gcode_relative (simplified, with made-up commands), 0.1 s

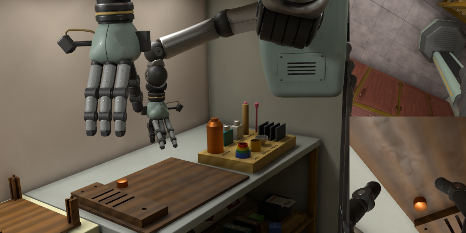R 523 -334 139, 4 4 -100, -63 78 0, 67, tips 0 -43 145, 23 103 129, 0 42 147, -23 103 129. L 335 449 432, 0 0 -100, 0 -100 0, 126, tips 0 76 145, 23 -74 147, 0 -74 147, -23 -74 147. Base. Camera 70 1122 599, 25 -94 -24, -97 -24 -5

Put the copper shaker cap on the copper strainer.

T1 G91 G1 X14.2 Y16.5 Z-9.9 A-0.4 B0.7 C2.9 S67.9
